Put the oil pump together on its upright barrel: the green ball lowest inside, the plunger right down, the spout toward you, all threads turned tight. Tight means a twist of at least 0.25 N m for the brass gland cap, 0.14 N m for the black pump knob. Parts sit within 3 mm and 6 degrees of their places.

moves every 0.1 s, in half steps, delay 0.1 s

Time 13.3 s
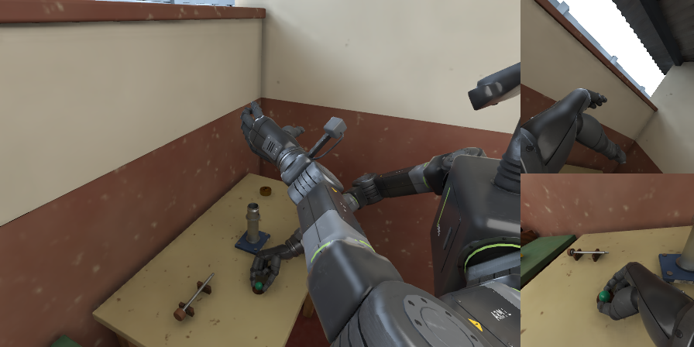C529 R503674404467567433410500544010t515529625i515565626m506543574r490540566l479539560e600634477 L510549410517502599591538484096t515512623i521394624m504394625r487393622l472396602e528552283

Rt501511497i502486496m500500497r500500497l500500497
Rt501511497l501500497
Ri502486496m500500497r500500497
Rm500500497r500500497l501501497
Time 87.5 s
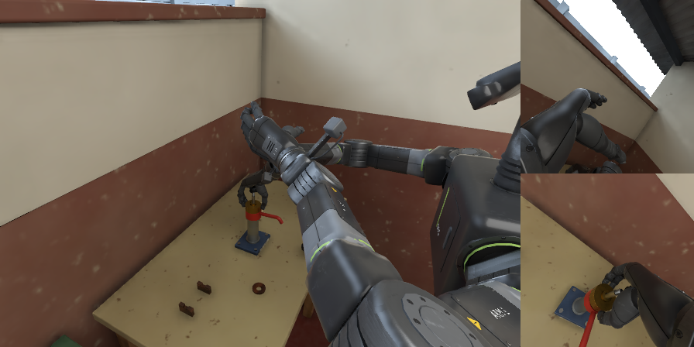C529 R496637454499600500410499545048t509513624i525576625m505575626r491543556l478542550e586603484 L510549410517502599591538484096t515512623i521394624m504394625r487393622l472396602e528552283

R503482499t502493500i500508500m500510499r500498504l501498502
R503464499t503489500i499514500m501517499r499499503l501498505
R507440497t504490500i499513500m501514499r499499507
R516430496t503495501m501506500r500499505
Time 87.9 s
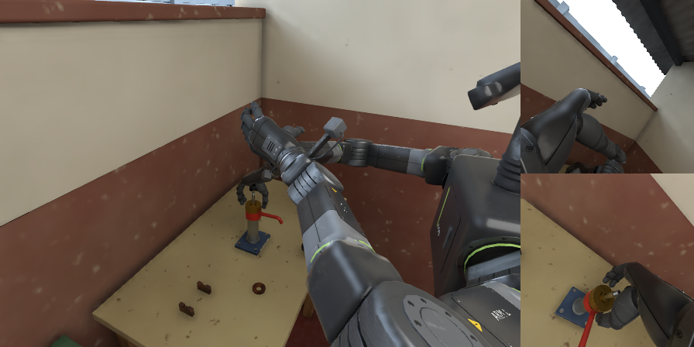C529 R496634454499600500410499544064t512506624i525584626m506586625r490541559l479540553e586601484 L510549410517502599591538484096t515512623i521394624m504394625r487393622l472396602e528552283

R548464487t502499500r500500504l500500502
R580512481r500500502l500500502e541510529
R604556475499500497500r500500502e558532535
R613572473r500500502l500500502e564540534
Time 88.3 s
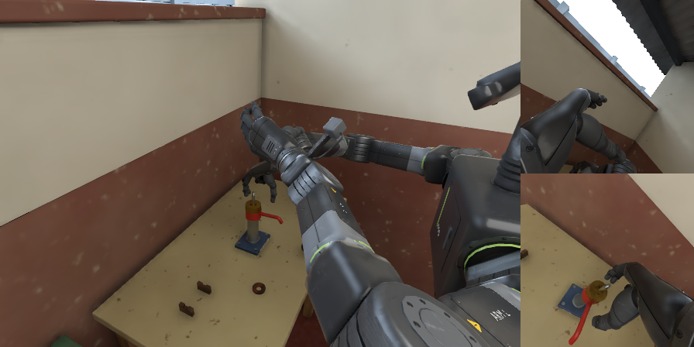C529 R505628451499600500410499544075t515502624i524592626m507592625r490541564l479539557e589599487 L510549410517502599591538484096t515512623i521394624m504394625r487393622l472396602e528552283

R624590470i496487502e568548530
R628592475i495484503r500500501l500500502e570548527
R621600475e566548519
R599574476i500498501e555538513
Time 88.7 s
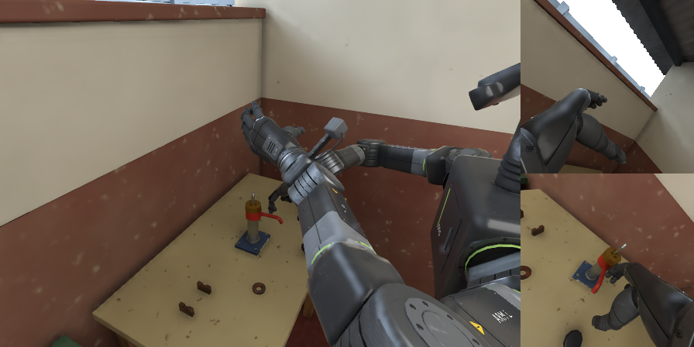C529 R524640446499600501410498544078t515502624i525597624m507592625r490541566l478539558e602607493 L510549409517502599591538484096t515512623i521394624m504394625r487393622l472396602e528552283

R576554479e542526507
R550534484i500502500
R526516492
hold
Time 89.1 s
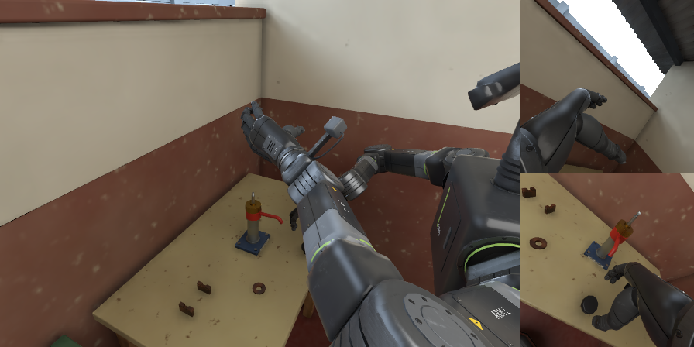C529 R543654442500600500410500544075t515502624i524591626m507592625r490540566l478539560e611613495 L511549410517502599591538484096t515512623i521394624m504394625r487393622l472396602e528552283

hold
R500500500500500500500
hold
R501498498
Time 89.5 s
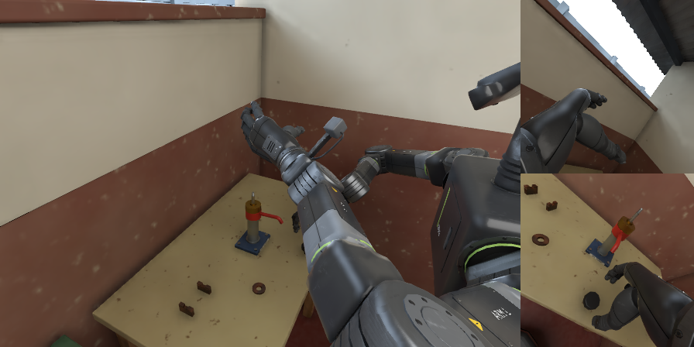C529 R544655441500600500410500544075t515502624i523592626m507592625r490540566l478539560e612614495 L510549410517502599591538484096t515512623i521394624m504394625r487393622l472396602e528552283

hold
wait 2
R502508501t500507501i500496500m500495500
R502518501
R503536499t500506500i500496500m500495500
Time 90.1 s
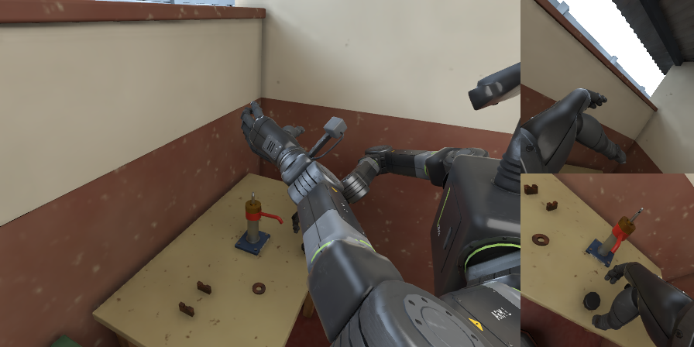C529 R544656441500600500410500544069t515505624i523589626m507589625r490540566l478539560e612614495 L510549410517502599591538484096t515512623i521394624m504394625r487393622l472396602e528552283

R501550498i500496500m500495500
R501554498t500503500i500496500m500495500
R500550500t500504500i500496500m500495500
R503536499t500504500i500496500m500495500
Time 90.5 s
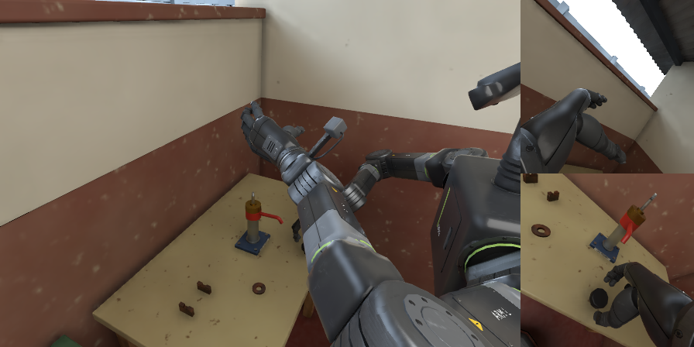C529 R544666441500600500410500544059t515510624i523584626m507583625r490540566l478539560e614618494 L510549410517502599591538484096t515512623i521394624m504394625r487393622l472396602e528552283

R502524501t500504500i500496500m500495500
Rt500504500i500496500m500495500
Rt500504500i500495500m500495500
R501500498t500504500i500495500m500495500
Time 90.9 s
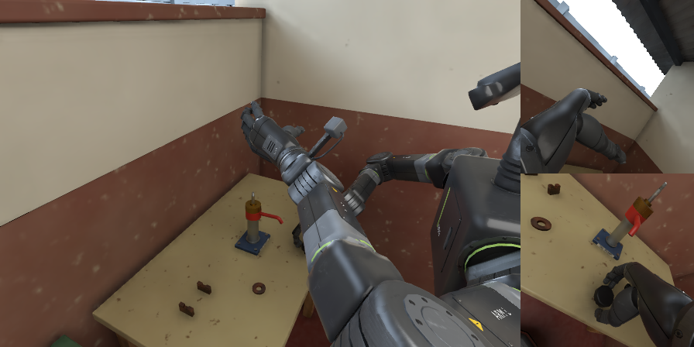C529 R544670441500600500410500544048t515515624i523580626m506577625r490540566l478539560e615621493 L510549410517502599591538484096t515512623i521394624m504394625r487393622l472396602e528552283

Rt500504500i500495500m500495500
Rt500504500i500494500m500495500
Rt500504500i500494500m500498500
Rt500499500i500494500m500500499
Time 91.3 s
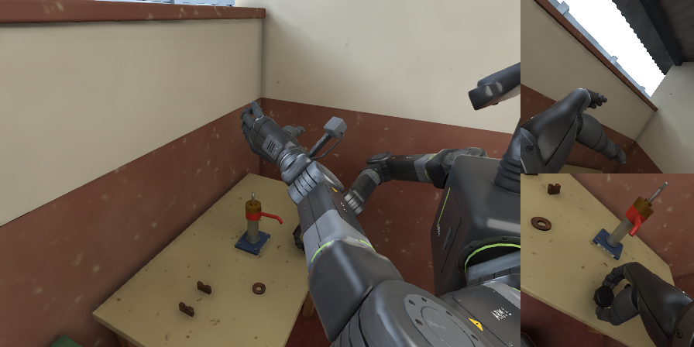C529 R544671441500600500410500544039t515518625i523573626m506572626r490540566l478539560e615621493 L510549410517502599591538484096t515512623i521394624m504394625r487393622l472396602e528552283

Rt500504499i500498499m500497499
Rt501513497i500495498m500493498r500500498l501500498
Rt502522496i499492498m500490498r500500497
Rt502520496i499491498l501500497
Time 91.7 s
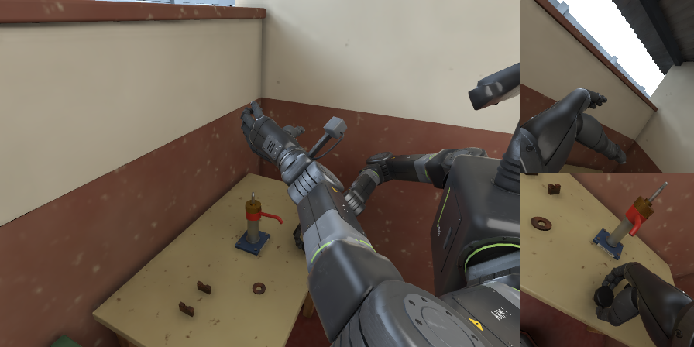C529 R544671441500600500410500544037t515519624i524571625m507571625r490540565l479539559e615621493 L510549410517502599591538484096t515512623i521394624m504394625r487393622l472396602e528552283

Ri499490498m499490497r500500497
Rt501519496r500500497l501500498
R500498500r500500497l500500498
Rt501520496r500500497l500500498
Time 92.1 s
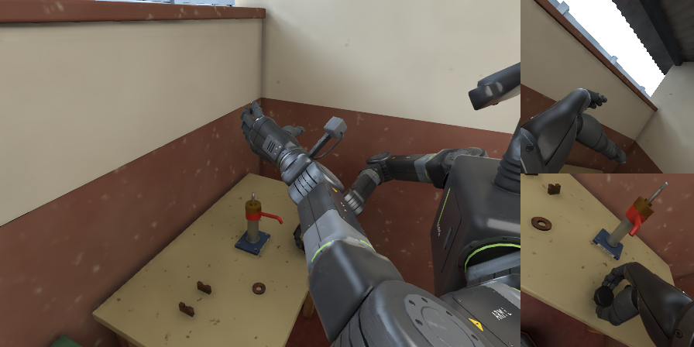C529 R544671441500600500410500544036t515520624i524571625m506571625r490540561l479540556e615621493 L510549410517502599591538484096t515512623i521394624m504394625r487393622l472396602e528552283

Rt501521495l500500498
Ri498490498m500489497r500501497l500501498
Ri498489498l500501498
hold
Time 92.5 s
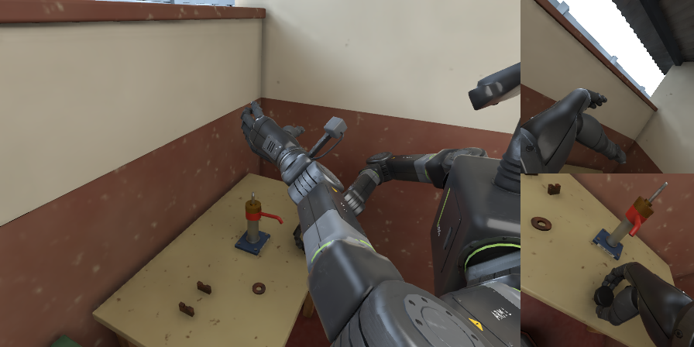C529 R544670441500600500410500544036t515520624i524571625m506571625r490541558l479540553e615621493 L510549410517502599591538484096t515512623i521394624m504394625r487393622l472396602e528552283

Rt502522495m500489496r499501498l500501498 Lm500501500
Li498500500m500515500r500508501l500501501
Li496500500m500547485r500538496l502520507
Rr500502499 Li495500500m501555465r502563471l505552498
